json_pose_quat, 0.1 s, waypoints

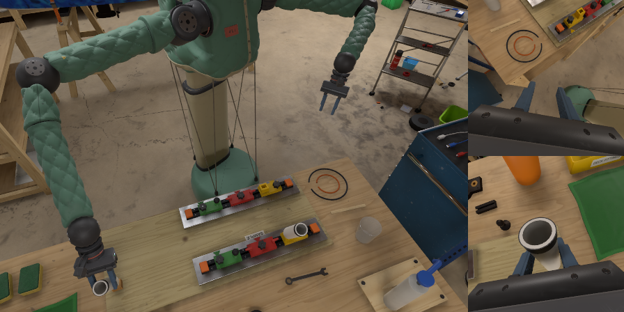R 585 -976 144, 47 -22 -85, -41 -91 1, 42. L 604 118 237, 16 -47 -87, -95 -32 0, 42. Base. Camera 1075 -866 1124, -48 43 -76, 67 74 -1
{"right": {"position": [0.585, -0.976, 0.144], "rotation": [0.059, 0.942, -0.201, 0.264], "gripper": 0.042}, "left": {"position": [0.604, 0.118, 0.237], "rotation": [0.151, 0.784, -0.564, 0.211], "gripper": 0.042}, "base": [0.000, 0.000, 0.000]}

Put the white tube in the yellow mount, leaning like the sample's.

{"right": {"position": [0.586, -0.969, 0.174], "rotation": [0.061, 0.941, -0.200, 0.267], "gripper": 0.032}, "left": {"position": [0.603, 0.118, 0.238]}, "base": [-0.001, 0.000, 0.000]}
